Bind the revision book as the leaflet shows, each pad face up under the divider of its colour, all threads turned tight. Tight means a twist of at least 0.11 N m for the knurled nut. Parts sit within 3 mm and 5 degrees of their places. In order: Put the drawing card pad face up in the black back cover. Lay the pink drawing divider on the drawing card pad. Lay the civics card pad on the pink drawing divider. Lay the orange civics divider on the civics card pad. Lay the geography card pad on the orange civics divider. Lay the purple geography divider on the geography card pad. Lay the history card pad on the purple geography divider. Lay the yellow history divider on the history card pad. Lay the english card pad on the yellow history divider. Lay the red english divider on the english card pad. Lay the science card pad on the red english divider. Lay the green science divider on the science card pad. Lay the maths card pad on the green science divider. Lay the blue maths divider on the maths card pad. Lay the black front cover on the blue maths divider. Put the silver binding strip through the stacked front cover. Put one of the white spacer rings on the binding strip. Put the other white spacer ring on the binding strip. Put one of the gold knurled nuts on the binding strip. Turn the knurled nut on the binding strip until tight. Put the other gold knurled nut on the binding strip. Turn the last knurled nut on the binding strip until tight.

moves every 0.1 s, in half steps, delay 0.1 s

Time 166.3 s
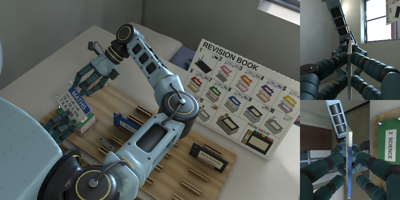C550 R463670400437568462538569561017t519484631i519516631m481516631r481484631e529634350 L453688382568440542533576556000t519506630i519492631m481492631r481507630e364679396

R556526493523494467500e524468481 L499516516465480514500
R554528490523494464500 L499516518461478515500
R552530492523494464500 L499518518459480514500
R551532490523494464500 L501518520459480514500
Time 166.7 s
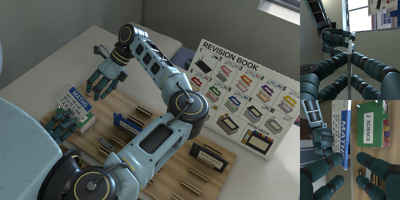C550 R474675399453583471548552571016t519484631i519516631m481516631r481484631e533629347 L453691385566456560521589542000t519506630i519492631m481492631r481507630e363681394

R551532490525492465500 L499518518459480514500t500478486i500533475
R551532490525492465500 L499518521461478515500
R551532490525492465500 L499518521461478515500
R551532490525494465500 L499520518461480515500e505510491
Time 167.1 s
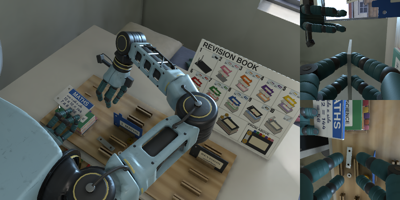C550 R483681398473595482553530579016t519484631i519516631m481516631r481484631e537626343 L453695389561478576509597521000t519506630i519492630m481492631r481507630e361683391

R551538490525494465500e518480475 L499524516465482514500
R548548490523494464500e515486478 L499534513475486509500
R541554492519494471500 L499534507485492505500
R525554494512496481500 L500524503
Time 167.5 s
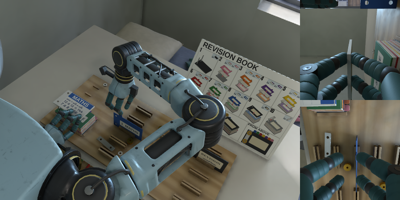C550 R492689397494600496554507584016t519484631i519516631m481516631r481484631e540623338 L453700393553498585501600502000t519506630i519492630m481492631r481507630e362685389

R513540495507498490500
R503524497 L499502499
hold
Lt500478487r500468476
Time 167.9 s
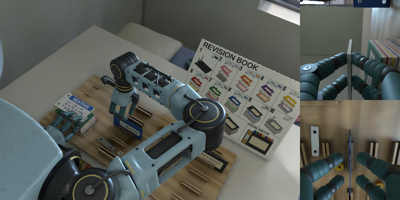C550 R495695397500600500553500585016t519484631i519516631m481516631r481484631e541625337 L453702393553500585500600500000t519506630i519492630m481492631r481507630e363686388

hold
hold
R501506499 L500502500497500500500
R501514499 L500506500494498500500
R500526497 L500506500490498499500
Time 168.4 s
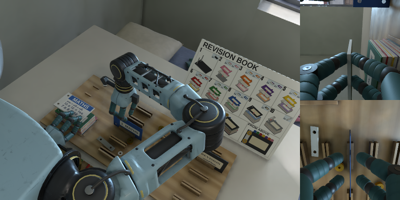C550 R495696397500600500553500585016t519484631i519516631m481516631r481484631e541625338 L453703393553501585500600499000t519506630i519492630m481492631r481507630e363686388

R499532499 L499504499489498497500
R499536499 L499502499487500496500
R499534499 L499502499487500496500
R499528499 L500502500489500497500
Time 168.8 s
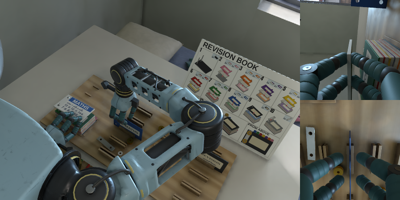C550 R495702397500600500553500584016t519484631i519516631m481516631r481484631e541627338 L453704393552506585502600492000t519506630i519492630m481492631r481507630e362686388

R499520499 L500500500489500497500t500479488i500534475
R500512497500502500500
hold
hold
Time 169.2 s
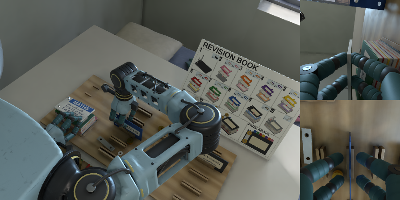C550 R495705397500600500554500584016t519484631i519516631m481516631r481484631e540629339 L453704394552510585503599486000t519506630i519492630m481492631r481507630e361685388

hold
Rt500505500i500494500m500495500r500505500 L500496497t500484491i500527482m500527483r500474483
L500490497t500494498i500510496m500510496r500491496
Rt500505500i500494500r500505500 L504488496t500501500i500499500m500499500r500501500
Rt500505500i500494500m500495500r500505500 L508488491t500503500i500497500m500497500r500503500
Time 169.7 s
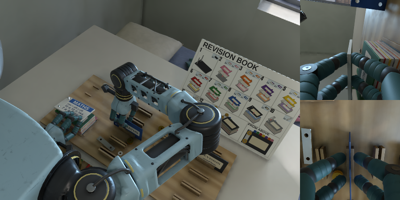C550 R495706397500600500554500584008t519488631i519512632m481513631r481487631e540630339 L453703393552510585503599486000t519507631i519491631m481492631r481508631e361685388

Rt500505500i500494500m500495500r500505500 L526492481t500505500i500495500m500495500r500504500
Rt500505500i500494500r500505500 L543494466t500508500i500493500m500492500r500507500e550522482
Rt500505500m500495500r500505500 L554496455t500507500m500494500r500507500e563526474
R500496497t500501499i500496498m500499499r500502499 L550496448i500497500r500505500e560526472
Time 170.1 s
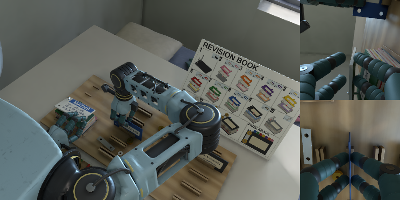C550 R495705397500600500554500584000t519492631i519507632m481508631r481492631e540629339 L458702390552510585503599486012t519514631i519485631m481486631r481513631e366688386

R499478499t500510495i500483491m500486493r500514493 L521492446507502498500r500502500e533518477
R499454499t500518489i500470480m500473483r500527483 L490488449515506495500e507508487
R499420499t500524485i500464473m500467476r500533475 L472486463525510491500
R496398499 L470486480532514489500
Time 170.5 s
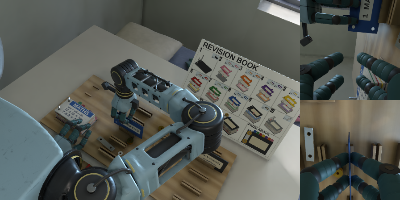C550 R495701397500600500554500584000t519494630i519506631m481506630r481494631e541628338 L461700381553505584504600491017t519517631i519483631m481483631r481517631e373691382

R486386500496500507500t500522486r500532476e497454497 L474486492538516489500
R475388501490502513500r500531477e492458503 L479488496541516489500
R459412500484504523500e486472512 L479488496542516488500
R448440500478504529500e482498522 L479488496542516488500
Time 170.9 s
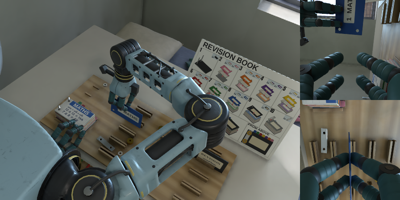C550 R493682397495600497555505584000t519494630i519505631m481506630r481494630e541620337 L457698379561483578511599513017t519517631i519483631m481483631r481517631e369688385

R438466502475506535500e479512527 L477486498542516488500
R436482503474506536500 L479486496541516489500
R436490500474506536500 L479486496539516488500
R436492500477506536500 L479486496539516488500
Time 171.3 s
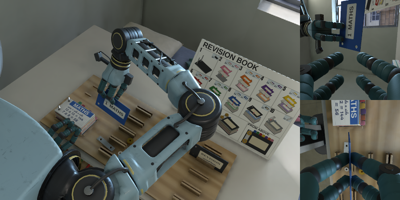C550 R482676397475596484554528579000t519494630i519506631m481506630r481495630e538621341 L454695378566461564520591535017t519517631i519483631m481483631r481517631e367685389

R438492499477506536500 L480486498539516488500
R438494499477508536500 L480488498539514488500
R438494499475508535500 L484490499532512489500
R438494499475506535500 L487492499524510492500
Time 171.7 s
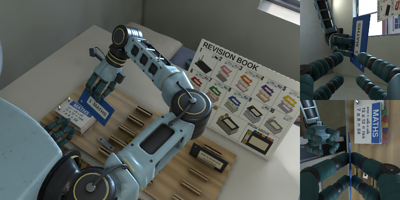C550 R471675397455585472549550572000t519494630i519506631m481506630r481495630e534626346 L450692378567443547531579552017t519517631i519483631m481483631r481517631e365682393

R438494499477506536500 L493494499514506497500
R441496499478506535500 L497496497
R452496498482506527500
R465496499486504520500
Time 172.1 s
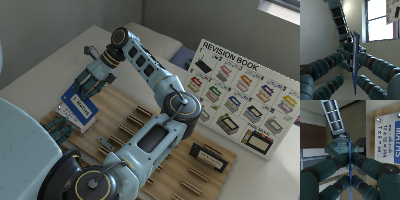C550 R459673397438569463539568562000t519494630i519506631m481506630r481495630e530633349 L449691378568438540535574558017t519517631i519483631m481483631r481517631e365680395

R480498498
R491498497497502506500
hold
hold
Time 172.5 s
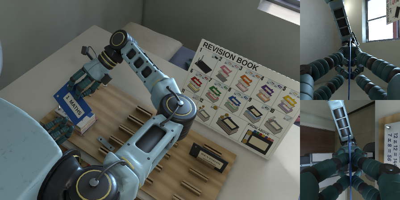C550 R456673397433563461535574558000t519494630i519506631m481506630r481495630e528637351 L449691378567438540535574558017t519517631i519483631m481483631r481517631e365680395

hold
L510490504501500499500
L520480511
L527472515
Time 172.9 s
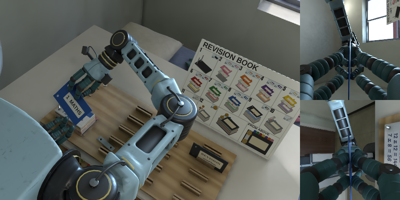C550 R456673397433563461535574558000t519494630i519506631m481506630r481495630e528637350 L450690378567437539535574558017t519517631i519483631m481483631r481517631e365680395

L526474513
L517482508
hold
hold
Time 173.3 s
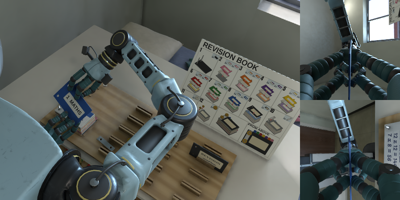C550 R456673397433563461535574558000t519494630i519506631m481506630r481495630e528637350 L454687381567437539535573558017t519517631i519483631m481483631r481517631e366679397

hold
Lt500496500i500505500m500505500r500495500
hold
Lt500496500i500505500m500505500
Lt500496500i500505500m500505500r500495500
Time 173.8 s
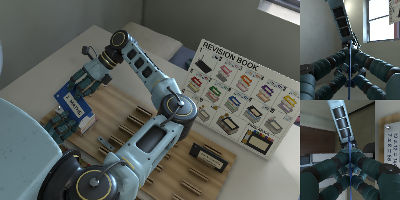C550 R456673397433563461535574558000t519494630i519506631m481506630r481495630e528637350 L454687381567437539535574558010t519513631i519487631m481487631r481513631e366679397

Lt500496500i500505500m500505500r500495500
Lt500496500i500505500m500505500r500495500
Lt500496500i500505500m500505500r500495500
Lt500496500i500504500m500505500r500495500
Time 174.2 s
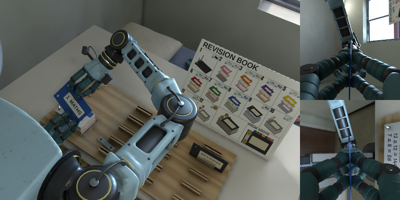C550 R456673397433563461535574558000t519494630i519506631m481506630r481495630e528637350 L454687381567437539535574558000t519509631i519492631m481492632r481508631e366679397

Lt500501500i500501499m500502499r500499499
Lt500492496i500515493m500515492r500486493
Lt500483490i500527482m500528481r500473482
Lt500477486i500534475m500535474r500466475
hold
Lt500479487i500532476
hold
Rt500521487i500465472
hold
